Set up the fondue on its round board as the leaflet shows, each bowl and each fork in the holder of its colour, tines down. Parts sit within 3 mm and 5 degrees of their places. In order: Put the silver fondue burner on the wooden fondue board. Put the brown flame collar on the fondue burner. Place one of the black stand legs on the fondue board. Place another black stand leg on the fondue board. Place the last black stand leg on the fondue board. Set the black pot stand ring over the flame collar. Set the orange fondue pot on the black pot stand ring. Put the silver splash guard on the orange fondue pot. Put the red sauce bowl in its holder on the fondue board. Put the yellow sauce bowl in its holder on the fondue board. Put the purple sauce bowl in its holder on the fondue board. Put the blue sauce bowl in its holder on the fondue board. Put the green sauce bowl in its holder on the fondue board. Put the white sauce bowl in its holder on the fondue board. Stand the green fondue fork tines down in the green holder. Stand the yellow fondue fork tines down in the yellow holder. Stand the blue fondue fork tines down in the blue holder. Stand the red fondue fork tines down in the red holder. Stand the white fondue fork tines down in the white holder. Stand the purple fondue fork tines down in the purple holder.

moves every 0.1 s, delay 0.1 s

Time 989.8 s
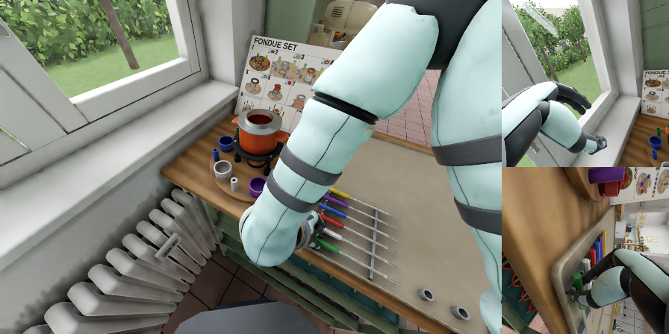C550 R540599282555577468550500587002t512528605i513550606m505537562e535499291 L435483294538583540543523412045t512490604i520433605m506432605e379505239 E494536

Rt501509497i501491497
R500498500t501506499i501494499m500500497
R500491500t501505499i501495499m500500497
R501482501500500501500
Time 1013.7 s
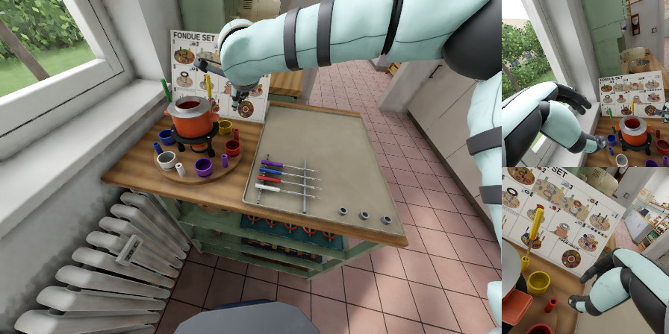C550 R493562361482597515534492594012t513522604i513557605m505537562e557503297 L435483294538583540543523412045t512490604i520433605m506432605e379505239 E494536

R517516477493498482500
R517518477493498483500
R517519477492498483500
R517520477492498482500
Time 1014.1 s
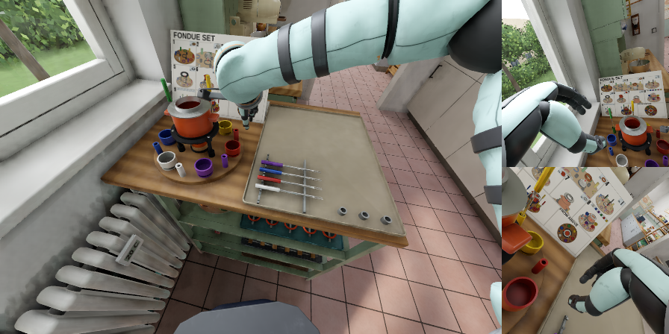C550 R501571351508600504529494596012t513522604i513557605m505537562e555501296 L435483294538583540543523412045t512490604i520433605m506432605e379505239 E494536

R517521477493498482500
R517523477493498482500
R517525478493498483500
R516528479493498484500
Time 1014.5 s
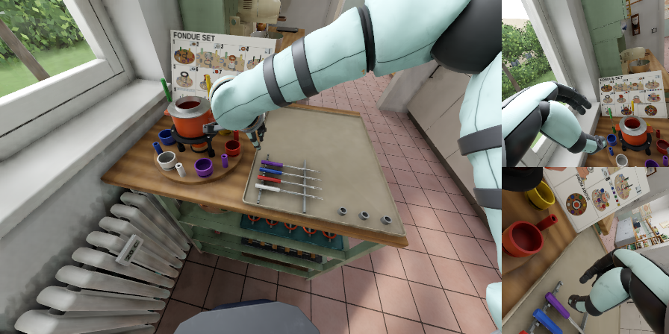C550 R509581341534594495524496597012t513522604i513557605m505537562e549502296 L435483294538583540543523412045t512490604i520433605m506432605e379505239 E494536

R515529480493498485500
R511525486496499490500
R506518492498500495500
R503509496
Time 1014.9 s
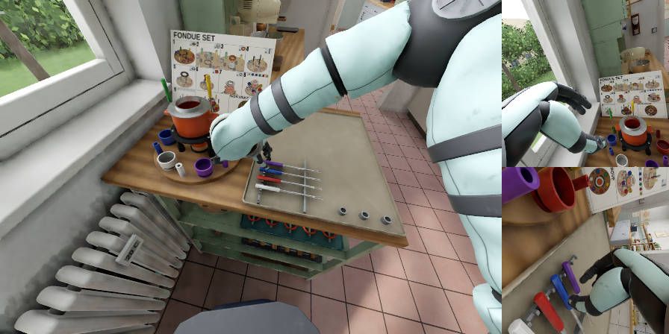C550 R514593335549587490522499598012t513522604i513557605m505537562e543506298 L435483294538583540543523412045t512490604i520433605m506432605e379505239 E494536

hold
R501498499500500500500
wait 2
R501499500
R501503500
